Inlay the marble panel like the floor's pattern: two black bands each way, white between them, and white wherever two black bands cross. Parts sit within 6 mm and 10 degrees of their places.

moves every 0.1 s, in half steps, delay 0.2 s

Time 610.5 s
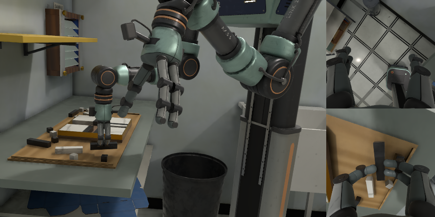C513 R453591492500600500528500404014t500483630i512514631m488514631e521525533 L493533371478592468445516582126t500575645i512426647m488426647e563519429

R502484605500516500500t500507496m500494497
R502496607500520500500
R502498609500522500500t500508496i500493497m500493497
R502498609500522498500
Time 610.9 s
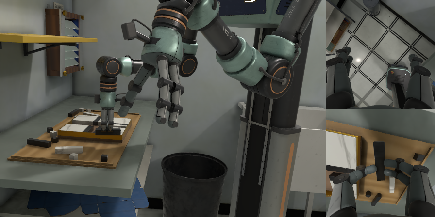C513 R453586513499600500519500402014t500483630i512514631m488514631e521523553 L493533371478592468445516582126t500575645i512426647m488426647e563519429

R502498611500522498500t500509495m500492496
R502502607500518500500
R503508599500514500500t500511494i500492496m500491496
R503510581500510500500
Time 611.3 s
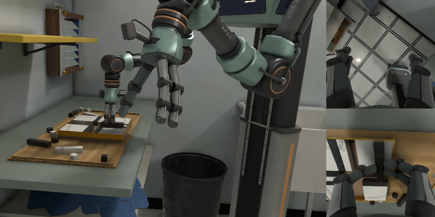C513 R453586537500600500502500400014t500483630i512514631m488514631e517512578 L493533371478592468445516582126t500575645i512426647m488426647e563519429

R502510557500506500500
R501506528500504502500
hold
hold
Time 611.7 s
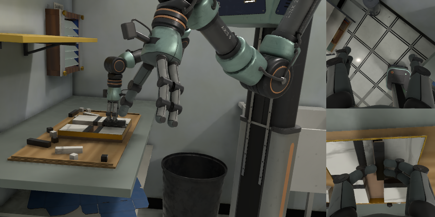C513 R453589552500600500496500400013t500483630i512514631m488514632e514500592 L493533372478592468445516582126t500575645i512426647m488426647e563519429

hold
hold
hold
hold
R504496498
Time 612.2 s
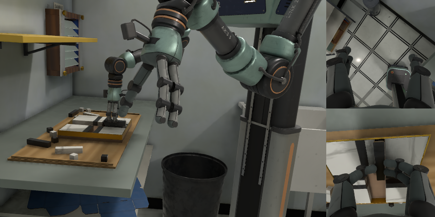C513 R453589553500600500495500400013t500483630i512514631m488514632e514499593 L493533371478592468445516582126t500575645i512426647m488426647e563519429

hold
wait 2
R504500500
R504502498
R502504498
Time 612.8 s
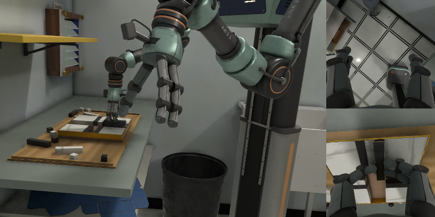C513 R453589553500600500495500400013t500483630i512514631m488514632e514499593 L493533371478592468445516582126t500575645i512426647m488426647e563519429

R502504498
R502508500
R502514500
R504516498
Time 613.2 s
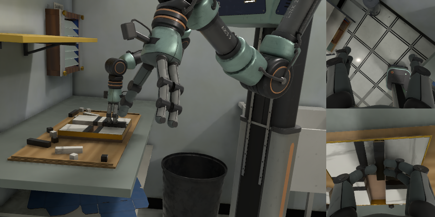C513 R453590552500600500495500400013t500483630i512514631m488514632e515500592 L493533371478592468445516582126t500575645i512426647m488426647e563519429

R506514499
R506510501
R504504500t500509495i500493497m500493496
R504500498t500503498i500498499m500497499
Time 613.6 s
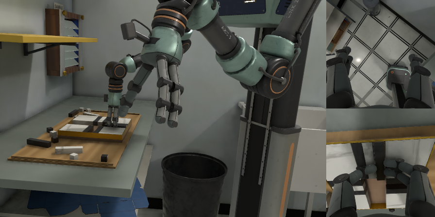C513 R453594553500600500495500400013t500483630i512514631m488514632e516503590 L493533371478592468445516582126t500575645i512426647m488426647e563519429

Rt500499500i500501500m500501500
Rt500498500i500502500m500502500
Rt500496500i500504500m500504500
Rt500495500i500505500m500505500
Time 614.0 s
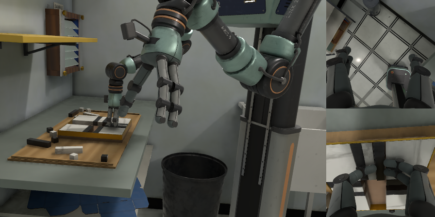C513 R454594552500600500495500400014t500483630i512514631m488514631e517503590 L493533371478592468445516582126t500575645i512426647m488426647e563519429

Ri500505500m500505500
Rt500499499
Ri500501499m500502499
hold
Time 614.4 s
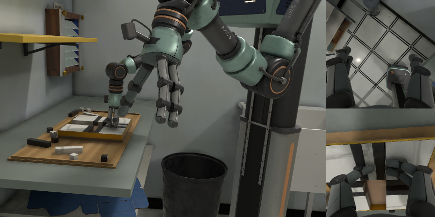C513 R454594552500600500495500400024t500478630i512520631m488519631e517504590 L493533371478592468445516582126t500575645i512426647m488426647e563519429

hold
R500490496500498500500
R495484487
R485478470500496500500
R477478451500494500500
R468486430500492500500
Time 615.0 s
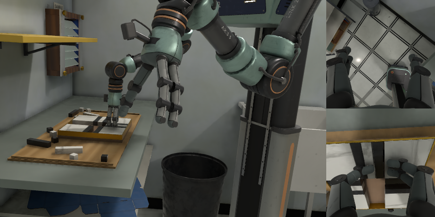C513 R453593551500600500496500400024t500479629i512520630m488520630e516503589 L493533371478592468445516582126t500575645i512426647m488426647e563519429

R460494413500490500500
R454496404500488500500
R452496404502484500500
R452498404502484500500
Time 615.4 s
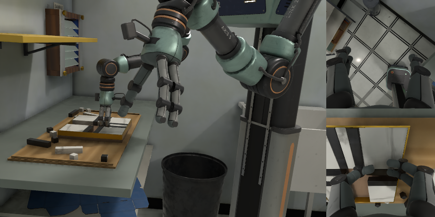C513 R446590537500600499502499400024t500479629i512520630m488520630e513512576 L493533372478592468445516582126t500575645i512426647m488426647e563519429

R454498404500484502500
R454498404500484502500
R454500408500486500500
R459508417500490500500
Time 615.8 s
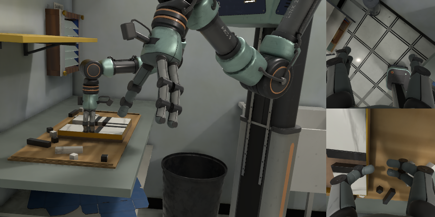C513 R435590516500600500514500401024t500479629i512520630m488520630e505520552 L493533371478592468445516582126t500575645i512426647m488426647e563519429

R466516430500492502500
R477518451500494502500
R487516472
R497508490
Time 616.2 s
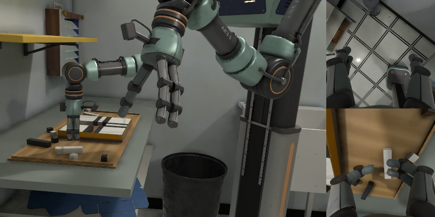C513 R426593498500600500522500402024t500479629i512520630m488520630e496517532 L493533371478592468445516582126t500575645i512426647m488426647e563519429

R500500498
hold
hold
hold
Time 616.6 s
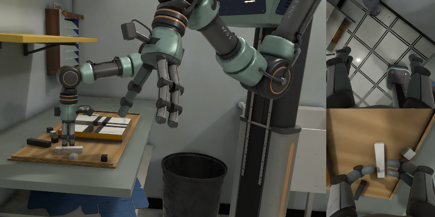C513 R424595494500600500523500403024t500479629i512520630m488520630e493516528 L493533371478592468445516582126t500575645i512426647m488426647e563519429

hold
hold
R502498502
hold
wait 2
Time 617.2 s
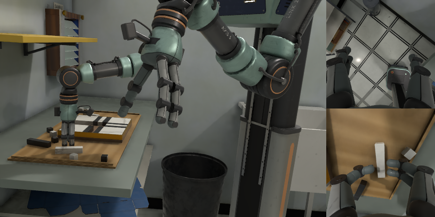C513 R424595494500600500523500403024t500479629i512520630m488520630e493515528 L493533371478592468445516582126t500575645i512426647m488426647e563519429

R502506500
R502516500
R502518500
R502514500
R502506500
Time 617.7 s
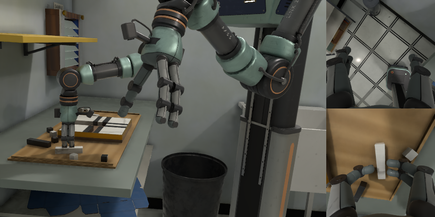C513 R424597494500600500523500403024t500479629i512520630m488520630e492515527 L493533371478592468445516582126t500575645i512426647m488426647e563519429

hold
Rt500505500i500496500m500496500
Ri500495500m500495500
Rt500505500m500495500
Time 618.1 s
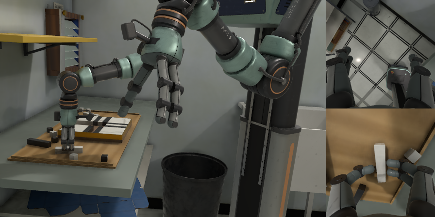C513 R424599494500600500523500403024t500479629i512520630m488520630e492515527 L493533371478592468445516582126t500575645i512426647m488426647e563519429

Ri500495500m500495500
Rt500502500i500495500m500495500
Rt500500499i500499499m500499499
Rt500504497i500497498m500497498
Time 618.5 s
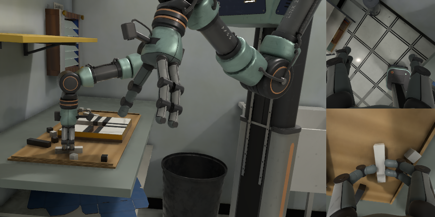C513 R424599494500600500523500403015t500483629i512515631m488516631e492515527 L493533371478592468445516582126t500575645i512426647m488426647e563519429

Rt500508494i500494496m500494496
R502496502t500509494i500493496
R502486502t500510494i500492496m500492496
R502472500500498500500i500491496
R504456502500492500500
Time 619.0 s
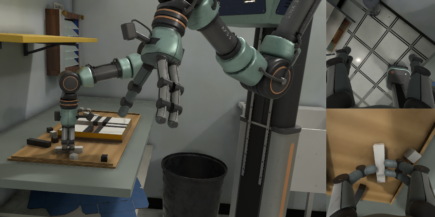C513 R424599494500600500523500403014t500483629i512515630m488515630e492515527 L493533371478592468445516582126t500575645i512426647m488426647e563519429

R505448509500486500500
R506452517500476500500
R507460523500466500500
R508476533500462500500
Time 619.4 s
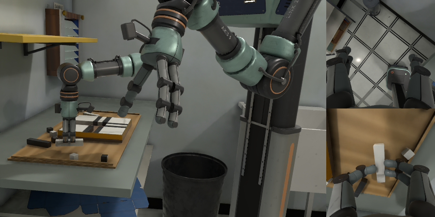C513 R424591495500600500529500404014t500483629i512514630m488515630e494516530 L493533371478592468445516582126t500575645i512426647m488426647e563519429

R512490540500462500500
R513498548500462500500
R516498558500460500500
R517498564500462500500
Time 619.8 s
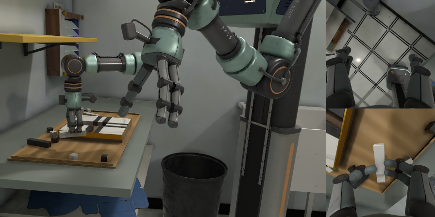C513 R425586501500600500553500415014t500483629i512514630m488514630e497518537 L493533371478592468445516582126t500575645i512426647m488426647e563519429

R518498572500462500500
R520498577500462500500
R520498573500464500500
R519498567500464500500
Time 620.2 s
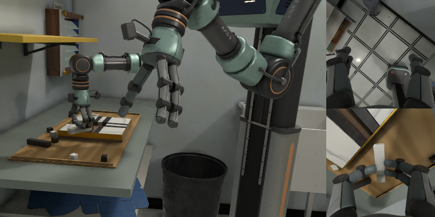C513 R429586515500600500576500435014t500483629i512514630m488514630e500518551 L493533371478592468445516582126t500575645i512426647m488426647e563519429

R517498562500462500500
R514498552500460500500
R511498542500462500500
R510502533500462500500
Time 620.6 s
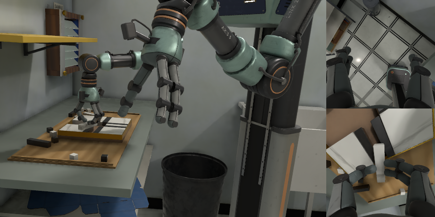C513 R432586530500600500591500459014t500483629i512514630m488514630e503514566 L493533371478592468445516582126t500575645i512426647m488426647e563519429

R509508527500464500500
R506510519500472500500
R507508511502482500500
R504504504502490500500
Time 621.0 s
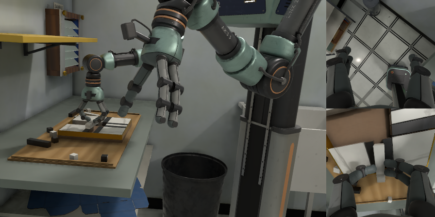C513 R434587538500600500599500487014t500483629i512514630m488514630e504512573 L493533371478592468445516582126t500575645i512426647m488426647e563519429

hold
R502498498
hold
hold
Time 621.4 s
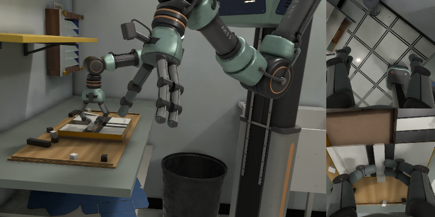C513 R434589540500600500600500495014t500483629i512514630m488514630e504512573 L493533371478592468445516582126t500575645i512426647m488426647e563519429

hold
R504496498
hold
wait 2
R504498498
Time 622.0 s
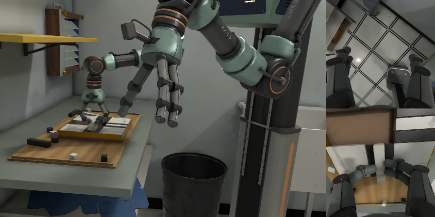C513 R434589540500600500600500495014t500483629i512514630m488514630e505512573 L493533371478592468445516582126t500575645i512426647m488426647e563519429

R504500498
R504504498
R502506500
R502510500
R502514500
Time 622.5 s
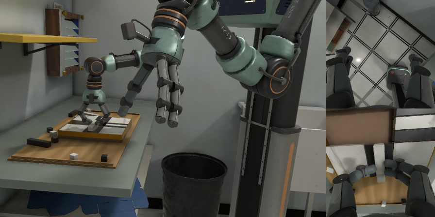C513 R435590539500600500600500495014t500483629i512514630m488514630e505512573 L493533371478592468445516582126t500575645i512426647m488426647e563519429

R502516498
R502514496
R502508496
R502504498
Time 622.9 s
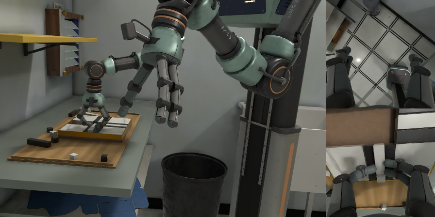C513 R435593539500600500600500495014t500483629i512514630m488514630e505513571 L493533371478592468445516582126t500575645i512426647m488426647e563519429

hold
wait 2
Rt500506497i500496498m500496499
Rt500500501i500499500m500499500
Rt500498500i500502500m500502500
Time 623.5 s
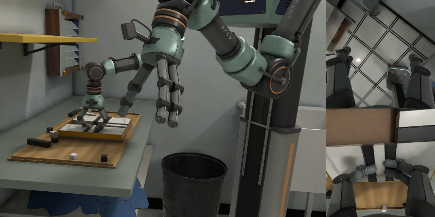C513 R435595539500600500600500495014t500483629i512514630m488514630e505514569 L493533371478592468445516582126t500575645i512426647m488426647e563519429

Rt500497500i500503500m500503500
Rt500495500i500505500m500505500
Rt500497500i500504500m500504500
Ri500503500
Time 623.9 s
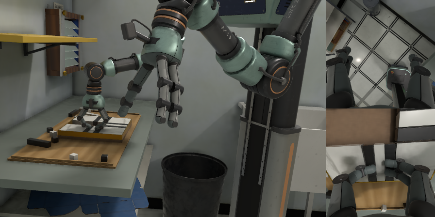C513 R435594539500600500600500495017t500482630i512516630m488516630e505514569 L493533371478592468445516582126t500575645i512426647m488426647e563519429

hold
R502494496m500501500
R503488490
R501480470498504500500
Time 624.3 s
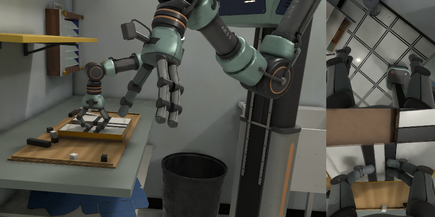C513 R435594539500600500600500495024t500479630i512520631m488519631e505514569 L493533371478592468445516582126t500575645i512426647m488426647e563519429

R501478442498508500500
R497480417500512500500
R497490403502518500500
R498496391500522500500
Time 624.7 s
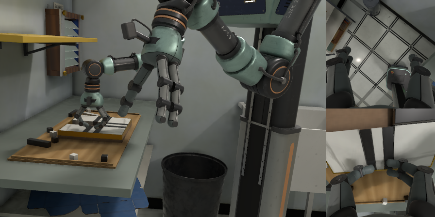C513 R434591530500600499600500491024t500479630i512520631m488520631e505515566 L493533372478592468445516582126t500575645i512426647m488426647e563519429

R499498387500526500500
R498496393500526500500
R498496391500524502500
R498504397500520502500
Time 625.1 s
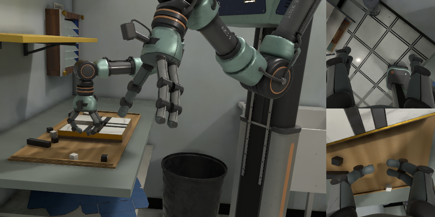C513 R433590507500600500597500474024t500479630i512520631m488520631e504520546 L493533371478592468445516582126t500575645i512426647m488426647e563519429

R497514399500518500500
R499518419500512500500
R500520444500508500500
R501514472
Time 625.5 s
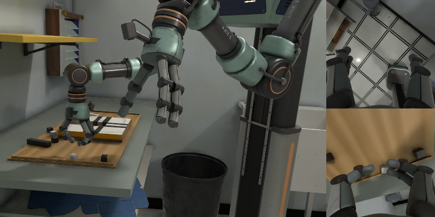C513 R433592484500600500592500460024t500479630i512520631m488520631e501519526 L493533371478592468445516582126t500575645i512426647m488426647e563519429

R501504490
hold
hold
hold
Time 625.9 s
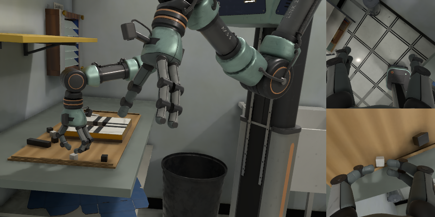C513 R432595478500600500591500458024t500479630i512520631m488520631e498516518 L493533371478592468445516582126t500575645i512426647m488426647e563519429

hold
hold
R502500504
hold
R502498502
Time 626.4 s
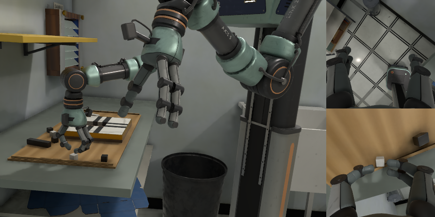C513 R432595478500600500591500458024t500479630i512520631m488520631e498516519 L493533371478592468445516582126t500575645i512426647m488426647e563519429

hold
hold
R502506500
R502516500
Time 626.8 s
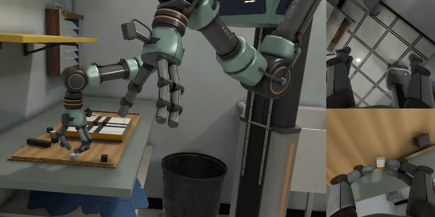C513 R432595479500600500591500458024t500479630i512520631m488520631e498516519 L493533371478592468445516582126t500575645i512426647m488426647e563519429

R502518500
R502514500
hold
hold
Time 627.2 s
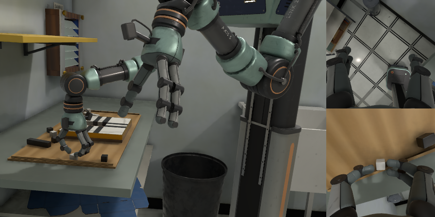C513 R432599479500600500591500458024t500479630i512520631m488520631e497516518 L493533371478592468445516582126t500575645i512426647m488426647e563519429

Rt500505500i500496500m500496500
R502498502t500506500i500495500m500495500
Ri500495500m500495500
Rt500503500i500495500m500495500
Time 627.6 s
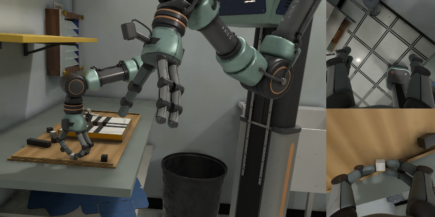C513 R432599479500600500591500458020t500481630i512518631m488518631e497516518 L493533371478592468445516582126t500575645i512426647m488426647e563519429

Rt500498500i500498500m500499500
Rt500500499i500498499m500498499
R502498500t500502497i500498498
R502486500t500504498i500498499m500497499
R502472502
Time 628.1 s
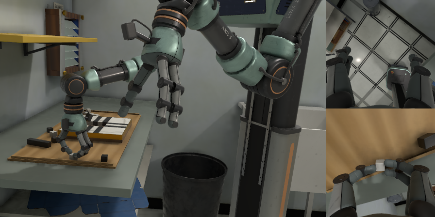C513 R432599479500600500591500458015t500482630i512515631m488515631e497516518 L493533371478592468445516582126t500575645i512426647m488426647e563519429

R504458515i500497499m500497499
R507450531500498500500t500504498i500496498m500496498
R509450559500494500500t500505498
R510460586500490500500i500495498m500495498
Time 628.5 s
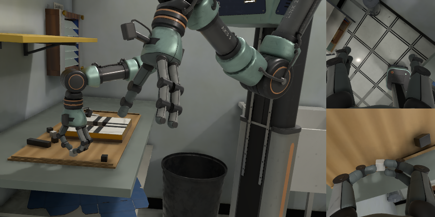C513 R432594480500600500591500458014t500483629i512515631m488515631e499517520 L493533371478592468445516582126t500575645i512426647m488426647e563519429

R513478600500488500500
R512492608500486500500t500507496i500494497m500494497
R514498610500482500500
R514498606500478500500
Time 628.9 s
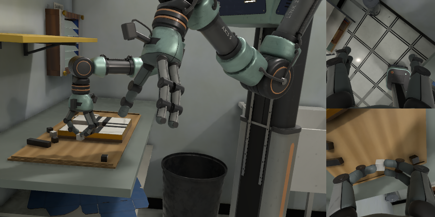C513 R434586496500600500593500464014t500483630i512514631m488514631e504521535 L493533371478592468445516582126t500575645i512426647m488426647e563519429

R514498608500476500500
R514498608500478500500
R514498608500480500500
R514500608500482500500
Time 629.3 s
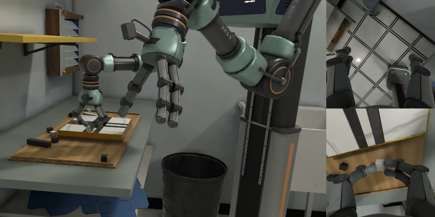C513 R437586520500600500598500479014t500483630i512514631m488514631e506518558 L493533371478592468445516582126t500575645i512426647m488426647e563519429

R513506602500488500500
R512510592500490500500
R510510568
R508508539500496500500
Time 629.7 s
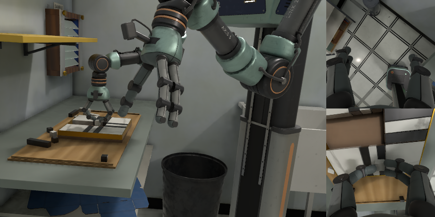C513 R439587543500600500600500492014t500483630i512514631m488514631e507508580 L493533372478592468445516582126t500575645i512426647m488426647e563519429

R506504519
hold
hold
hold
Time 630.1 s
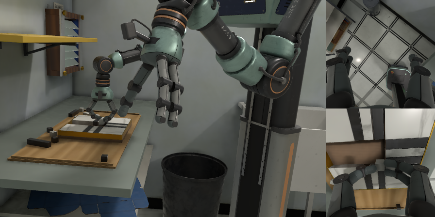C513 R440589554500600499600500496014t500483630i512514631m488514631e508503587 L493533371478592468445516582126t500575645i512426647m488426647e563519428

hold
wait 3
R504496498
hold
R502498498
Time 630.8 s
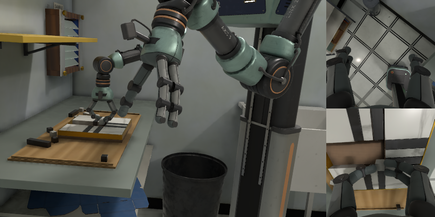C513 R440589554500600500600500495014t500483630i512514631m488514631e508503587 L493533371478592468445516582126t500575645i512426647m488426647e563519429

hold
Rt500506497m500495498
R502502500
R502508500i500495497m500496498
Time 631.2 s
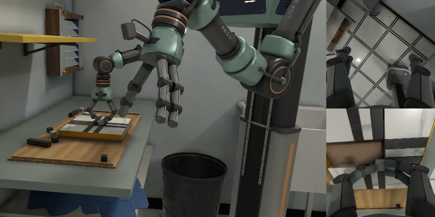C513 R440589553500600500600500495014t500483630i512514631m488514631e508503587 L493533371478592468445516582126t500575645i512426647m488426647e563519429

R504516500t500505497i500496498
R504518498
R504516496m500496499
R505510494
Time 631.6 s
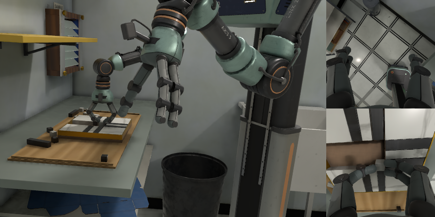C513 R440592554500600500600500495014t500483630i512514631m488514631e508504585 L493533371478592468445516582126t500575645i512426647m488426647e563519429

R504504496
R502502498t500502499i500498499m500498499
Rt500499500i500499500m500500499
Rt500498500i500502500m500502500
